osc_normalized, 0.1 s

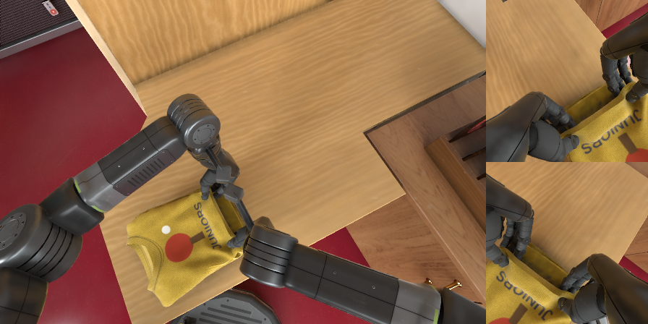R 407 13 883, -27 57 -78, 63 -51 -59, 5, tips 14 37 124, 22 56 126, 4 57 126, -14 57 123, -30 57 111. L 494 93 882, -54 33 -77, -44 68 59, 5, tips 18 -35 124, 24 -54 126, 4 -55 125, -14 -57 123, -30 -58 111. Base. Camera 361 -37 1532, 32 11 -94, 22 -97 -3

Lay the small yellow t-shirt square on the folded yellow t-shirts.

[0.000, 0.000, 0.004, -0.009, -0.011, 0.000, 0.07, 0.002, -0.028, -0.001, 0.000, 0.006, -0.004, 0.000, 0.022, -0.005, 0.001, 0.010, -0.003, 0.003, 0.006, -0.003, 0.000, 0.001, 0.002, -0.009, -0.011, 0.001, 0.04, -0.001, 0.026, -0.002, -0.002, -0.016, -0.003, 0.004, -0.017, -0.005, 0.009, 0.014, -0.004, 0.000, 0.000, 0.000, 0.000, 0.000, 0.000]
